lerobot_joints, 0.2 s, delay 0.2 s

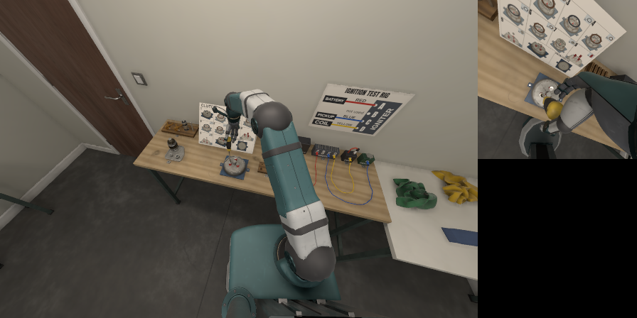R joints -20 50 71 60 48, 607 238 275, -54 28 -80, 71 -37 -60, 66, tips 15 6 124, 24 87 125, 6 88 125. Torso joints 833. Base. Head 1 54. Camera 13 174 925, 59 1 -81, 2 -100 0
{"j1.pos": -20.1, "j2.pos": 49.8, "j3.pos": 70.5, "j4.pos": 60.0, "j5.pos": 47.6, "grip.pos": 69, "thumb_x.pos": 15.3, "thumb_y.pos": 5.9, "thumb_z.pos": 124.1, "index_x.pos": 23.5, "index_y.pos": 86.9, "index_z.pos": 125.3, "middle_x.pos": 6.3, "middle_y.pos": 87.7, "middle_z.pos": 125.1, "t1.pos": 832.7, "forward.pos": 0.0, "left.pos": 0.0, "turn_left.pos": 0.0, "pan.pos": 1.0, "tilt.pos": 54.0}

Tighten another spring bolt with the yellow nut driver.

{"j1.pos": -22.5, "j2.pos": 54.4, "j3.pos": 62.0, "j4.pos": 63.9, "j5.pos": -2.6, "grip.pos": 70, "thumb_x.pos": 14.9, "thumb_y.pos": 5.5, "thumb_z.pos": 124.3, "index_x.pos": 23.5, "index_y.pos": 87.1, "index_z.pos": 125.3, "middle_x.pos": 6.3, "middle_y.pos": 87.7, "middle_z.pos": 125.1, "t1.pos": 832.7, "forward.pos": -0.1, "left.pos": 0.0, "turn_left.pos": 0.0, "pan.pos": 0.8, "tilt.pos": 53.9}
